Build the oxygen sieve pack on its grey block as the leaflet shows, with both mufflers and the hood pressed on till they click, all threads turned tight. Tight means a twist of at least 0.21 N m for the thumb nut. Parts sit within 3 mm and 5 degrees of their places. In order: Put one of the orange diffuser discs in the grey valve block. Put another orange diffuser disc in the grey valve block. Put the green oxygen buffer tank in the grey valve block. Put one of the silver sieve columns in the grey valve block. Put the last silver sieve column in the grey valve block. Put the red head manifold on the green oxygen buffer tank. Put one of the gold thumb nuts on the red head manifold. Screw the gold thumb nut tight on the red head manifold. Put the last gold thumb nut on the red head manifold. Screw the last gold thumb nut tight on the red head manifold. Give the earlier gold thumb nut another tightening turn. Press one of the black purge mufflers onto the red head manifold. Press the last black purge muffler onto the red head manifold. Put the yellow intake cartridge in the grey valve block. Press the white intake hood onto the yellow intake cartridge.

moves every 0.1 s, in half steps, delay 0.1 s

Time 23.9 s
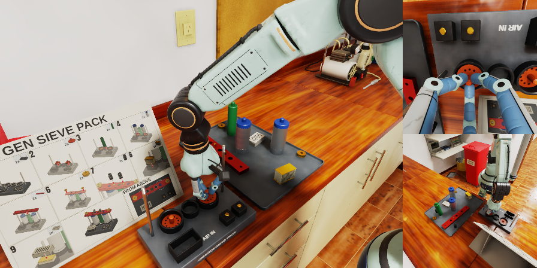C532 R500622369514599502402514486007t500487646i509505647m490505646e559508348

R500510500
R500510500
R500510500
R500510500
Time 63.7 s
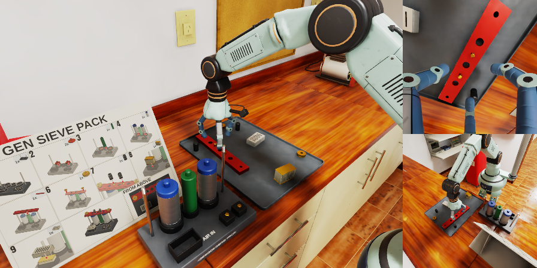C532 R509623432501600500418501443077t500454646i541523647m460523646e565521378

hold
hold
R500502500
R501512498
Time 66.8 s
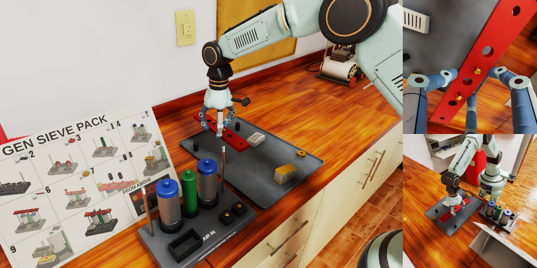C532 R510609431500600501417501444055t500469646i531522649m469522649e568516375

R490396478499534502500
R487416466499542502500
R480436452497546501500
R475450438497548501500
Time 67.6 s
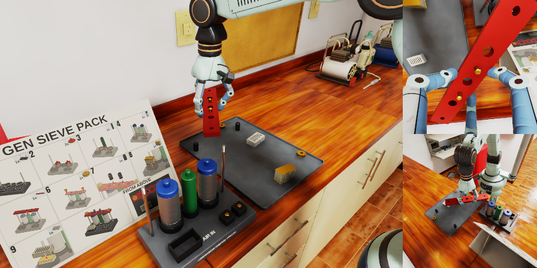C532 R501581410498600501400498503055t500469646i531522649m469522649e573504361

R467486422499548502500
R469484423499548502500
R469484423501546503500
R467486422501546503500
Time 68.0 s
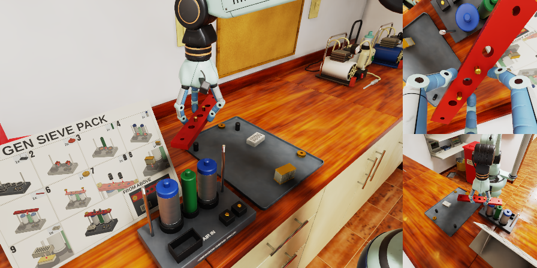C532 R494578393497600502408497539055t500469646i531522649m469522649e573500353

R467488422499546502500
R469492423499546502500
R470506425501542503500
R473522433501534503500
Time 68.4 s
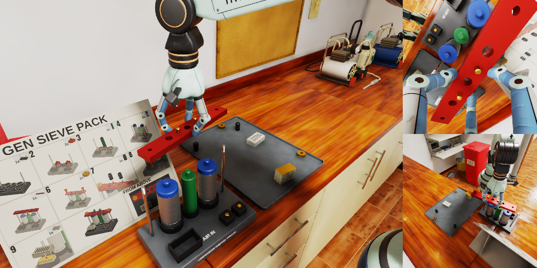C532 R487577375497600504426495568055t500469646i531522649m469522649e571499346

R481532454499522502500
R490534478499510502500
R498522495
R500506500
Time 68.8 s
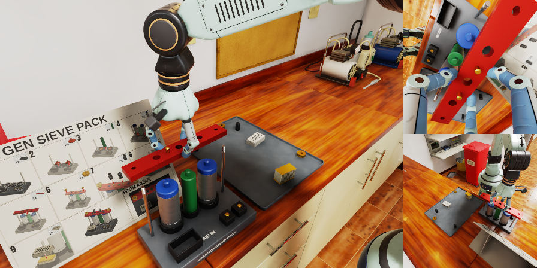C532 R484584367497600505437494577055t500469646i531522649m469522649e568500343

R502500501498500499500
hold
R500498500
R501496498
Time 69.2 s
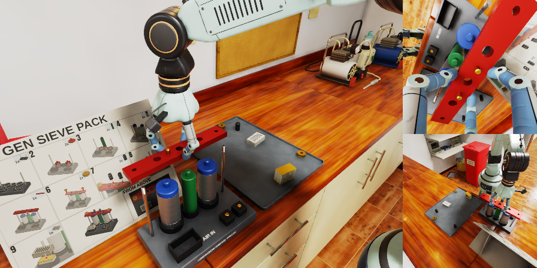C532 R484584367497600504437495577055t500469646i531522649m469522649e568500343

R509498491502500501500
R514502484
R518502480504502502500
R520502480503502503500
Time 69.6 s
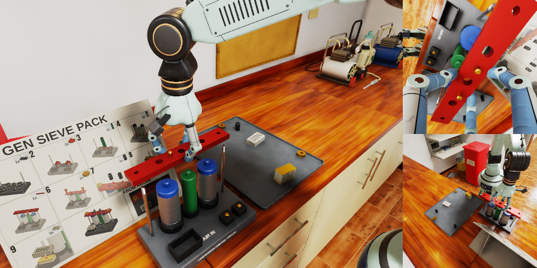C532 R486585365496600505437494577055t500469646i531522649m469522649e570499342

R516506483
R513508486502500501500
R506506492
hold
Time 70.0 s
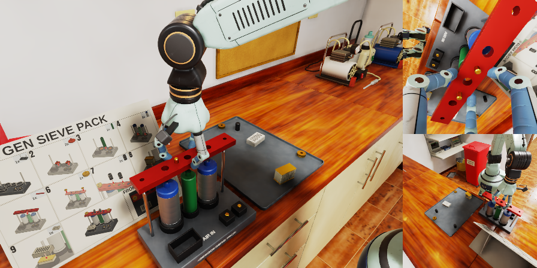C532 R489586361495600507438491578055t500469646i531522649m469522649e573496340

hold
hold
R502500501
R502502501
R500504500
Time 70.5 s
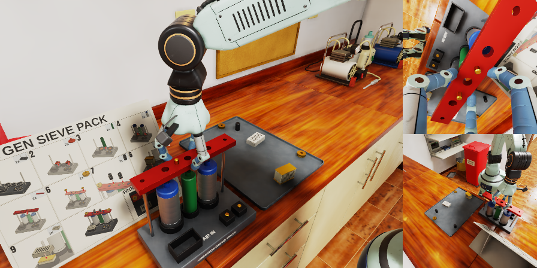C532 R489587361495600507438491578055t500469646i531522649m469522649e573496340

R500508500
R500510500
R500508500
R500504500
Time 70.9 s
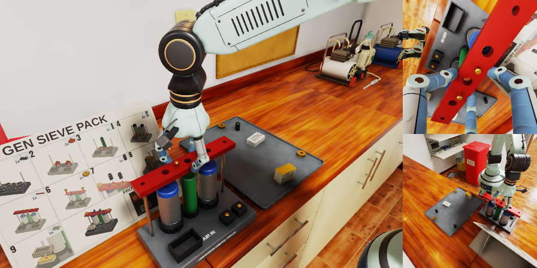C532 R489589362495600507438491578055t500469646i531522649m469522649e573497340

hold
hold
R502502501
R502508501
R500512500
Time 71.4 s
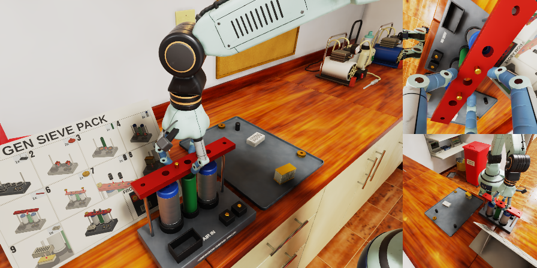C532 R489590362495600507438491578055t500469646i531522649m469522649e572497340

R500512500
R502508501
R502506501
hold
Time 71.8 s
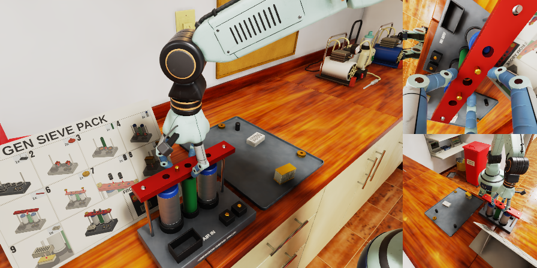C532 R489592362495600507438491578055t500469646i531522649m469522649e572497341

hold
R498502499
R497500497501502498500
hold
R501500498
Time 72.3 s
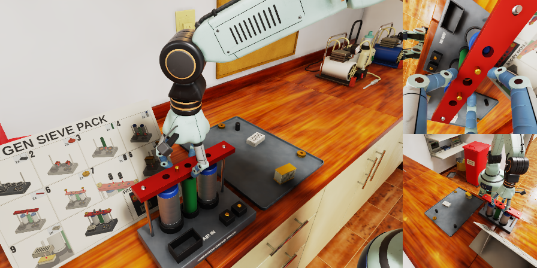C532 R489592361495600507438491578055t500469646i531522649m469522649e571498341

hold
R504498502
hold
R499498502
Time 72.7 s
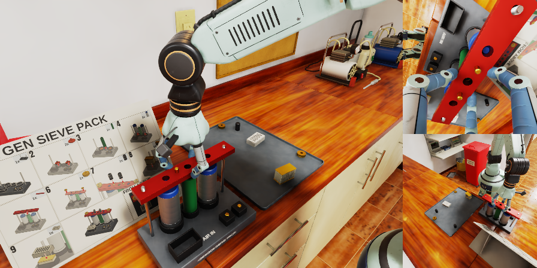C532 R489593361496600507438491578055t500469646i531522649m469522649e571498341

R497500501
hold
hold
R501500498
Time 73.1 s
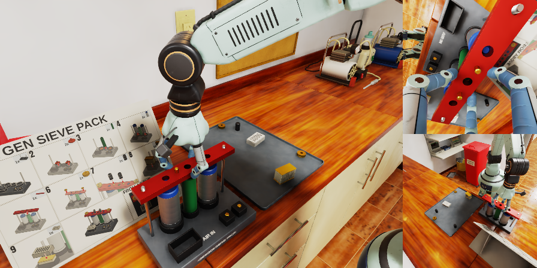C532 R489593362496600507438491578055t500469646i531522649m469522649e571498341

hold
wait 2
R500500500
R500504500
R502508501
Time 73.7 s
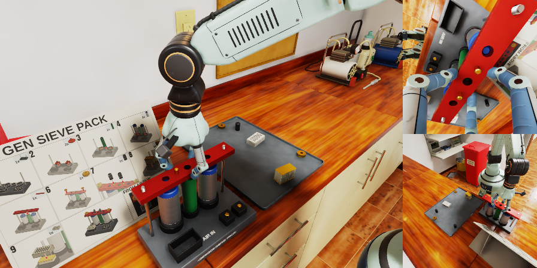C532 R489593361495600507438491578055t500469646i531522649m469522649e571498341

R502510501
R501508498
R501508498
R500506500
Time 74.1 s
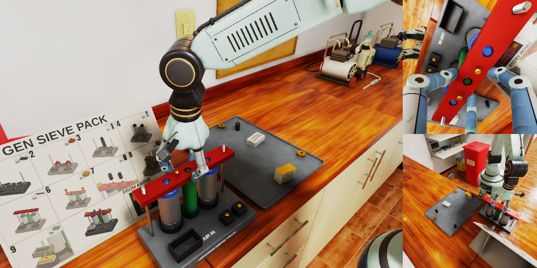C532 R489596361495600507438491578055t500469646i531522649m469522649e570498341

R500498500
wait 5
R500500500t500513495i494492498m507492498
Rt500506498i497496499m503496499
Rt500499500i501500500m499500500
Rt500497500i503501500m497501500
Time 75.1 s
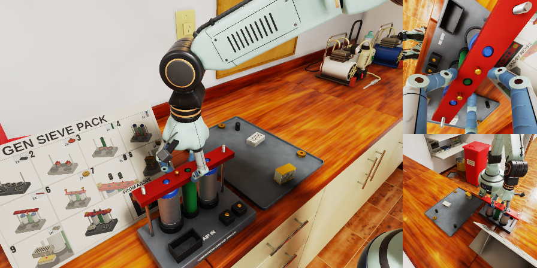C532 R489596361495600507438491578055t500469646i531522649m470523649e570498341

Rt500496500i504502500m496502500
Rt500487500i512504498m488504498
Rt500481500i515505497m485505497
Rt500486501i510503498m490502498
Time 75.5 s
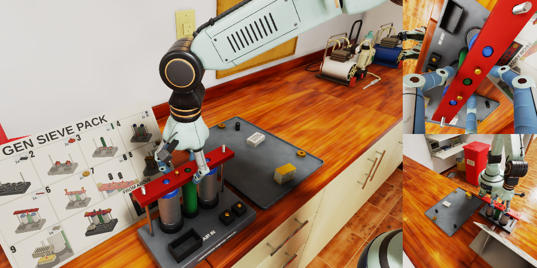C532 R489596361495600507438491578072t500459646i538525648m462526648e570498341

Ri504500499m496500499
Rm500498500
hold
Ri499499500
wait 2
R500484500t500508500i493496500m507496500
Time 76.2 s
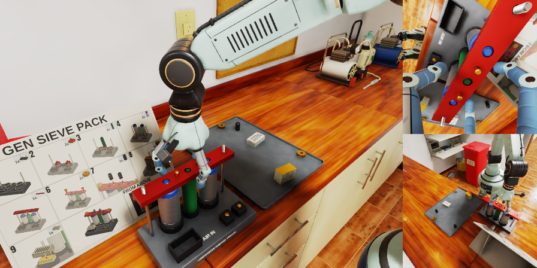C532 R489596361495600507438491578087t500449647i545526647m455526647e570498341

R502464501t500512500i490494500m510494500
R504442502500498500500t500512500i490494500m510494500
R507426503500496500500t500512500i489494500m511494500
R528420517500486500500
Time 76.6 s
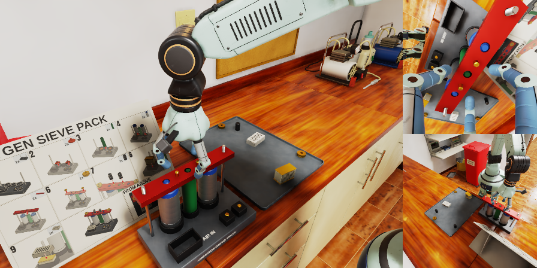C532 R489588362495600507438491578067t500459647i536521647m464521647e573497340

R554424537498476499500t500507498i491495497m509495497
R579456553498464499500t500504500i496497500m504497500
R592496563499456497500t500507498i492495497m508495497
R596526565500452496500t500514496i484491494m516490494
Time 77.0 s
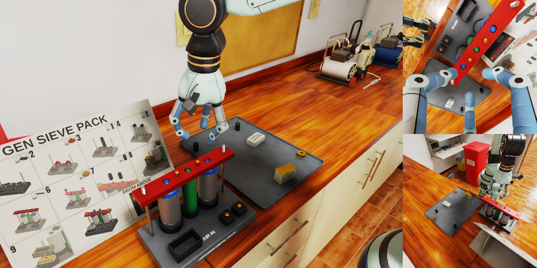C532 R500574369494600506425491566046t500469646i527515646m473516646e585491340

R594540564500452496500t500503499i496498499m504498499
R592546563500452496500t500495502i505503503m495503503
R594548564500452496500
R592546563500452496500
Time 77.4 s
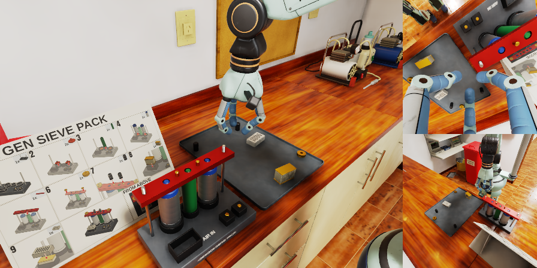C532 R520582383494600503406493535032t500475645i520512644m480511644e595488342

R590548562500452496500
R590548562500450496500
R592548563502450496500
R592548563502452496500
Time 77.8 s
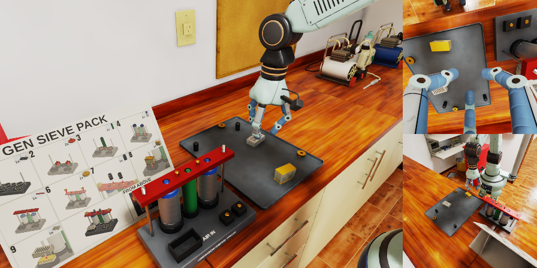C532 R540592397495600500400495499043t500470647i525515647m475515647e599487345

R592550563502452495500
R590550564502452495500
R590550564502452496500
R590556562502452496500
